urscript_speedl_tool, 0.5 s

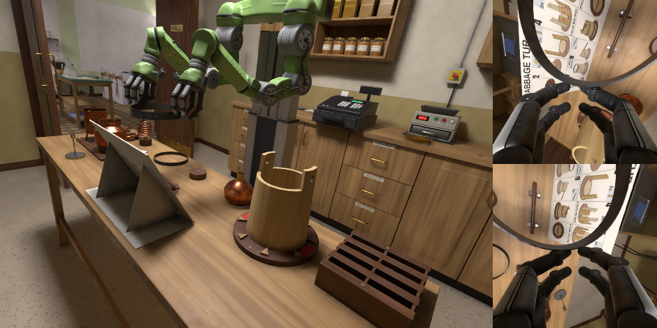R -395 156 959, -21 91 -35, -46 -41 -79, 9, tips 18 -12 146, 18 12 146, -18 13 146, -18 -13 146. L -192 158 839, -20 91 -35, 46 40 79, 13, tips 18 15 147, 18 -15 146, -18 -14 146, -18 14 146. Base. Camera 484, 4 35 94, 99 -11 0

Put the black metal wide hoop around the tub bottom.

speedl(in_tool([0.002, 0.001, 0.001, 0.00, 0.00, 0.00]), a=5) # right
rq_move(233) # right
set_thumb([0.000, 0.000, 0.000]) # right
set_index([0.000, 0.000, 0.000]) # right
set_middle([0.000, 0.000, 0.000]) # right
set_ring([0.000, 0.000, 0.000]) # right
speedl(in_tool([-0.001, -0.001, 0.001, 0.00, 0.00, 0.00]), a=5) # left
rq_move(233) # left
set_thumb([0.001, -0.002, -0.001]) # left
set_index([0.000, 0.000, 0.000]) # left
set_middle([0.000, 0.000, 0.000]) # left
set_ring([0.000, 0.000, 0.000]) # left
set_base([-0.123, 0.270, -0.005])
